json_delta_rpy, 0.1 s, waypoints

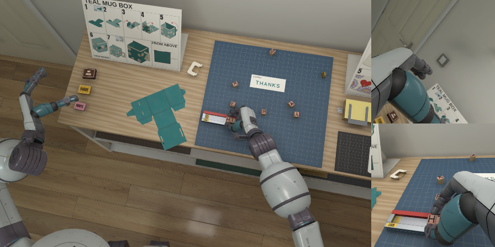R 705 -451 45, 16 56 -81, 95 -31 -2, 9, tips 22 37 152, 23 80 154, 9 55 79. L 712 116 459, 75 -59 -30, -63 -78 -5, 119, tips 21 13 152, 30 -130 154, 6 -130 154. Base. Camera 303 -375 1483, 26 7 -96, 0 -100 -8

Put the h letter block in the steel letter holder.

{"right": {"position": {"x": 0.1, "y": 0.1, "z": 0.0}, "rotation": {"roll": 0.0, "pitch": -0.1, "yaw": 0.0}, "grip": 0.12, "thumb": {"thumb_x": 0.0, "thumb_y": -2.4, "thumb_z": 0.0}, "index": {"index_x": -1.0, "index_y": 3.6, "index_z": 0.3}, "middle": {"middle_x": 0.0, "middle_y": 0.3, "middle_z": -0.1}}, "left": {"position": {"x": 0.0, "y": -0.1, "z": 0.1}}, "base": {"forward": -0.2, "left": 0.5, "turn_left": 0.0}}
